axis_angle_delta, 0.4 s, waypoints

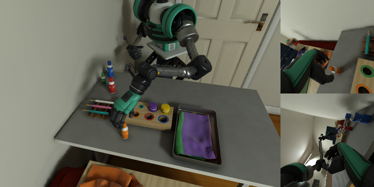R 215 54 166, -39 78 48, 85 51 -14, 18, tips 15 30 125, 21 63 125, 4 63 125, -13 63 121, -28 66 110. L 527 543 112, -1 0 -100, -98 -20 1, 52, tips 15 -13 124, 21 -81 126, 4 -80 125, -13 -81 122, -28 -83 109. Base. Camera 685 1016 630, -35 -71 -61, -90 43 1

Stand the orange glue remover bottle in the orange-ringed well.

right position: 0.0 0.0 0.0; thumb: 0.0 0.0 0.0; index: 0.0 0.0 0.0; middle: 0.0 0.0 0.0; ring: 0.0 -0.1 0.0; little: 0.0 -0.1 0.0
left position: -0.1 -0.1 -0.2; rotation: 0.36 -0.93 0.00 0.2; gripper: 3.9; thumb: 0.0 -0.9 0.0; index: 0.0 0.8 0.0; middle: 0.0 0.9 0.0; ring: 0.0 0.9 0.0; little: 0.0 1.0 0.0
base: 0.0 0.0 0.0
